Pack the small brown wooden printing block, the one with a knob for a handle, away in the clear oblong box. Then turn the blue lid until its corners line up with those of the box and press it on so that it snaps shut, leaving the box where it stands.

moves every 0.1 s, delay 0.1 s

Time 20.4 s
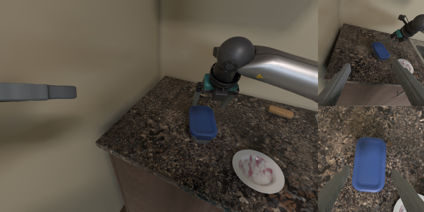C537 R544581360507587548599500487080e596539294 L462534305556545569582465455080e393558236

hold
hold
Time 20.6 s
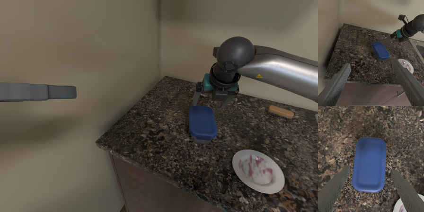C537 R544581360507587548599500487080e596539294 L462534305556545569582465455080e393558236

hold
hold
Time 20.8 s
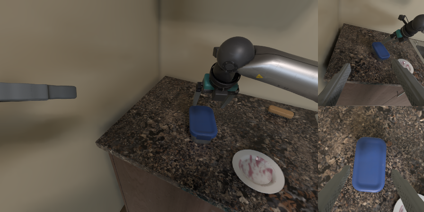C537 R544581360507587548599500487080e596539294 L462534305556545569582465455080e393558236

done
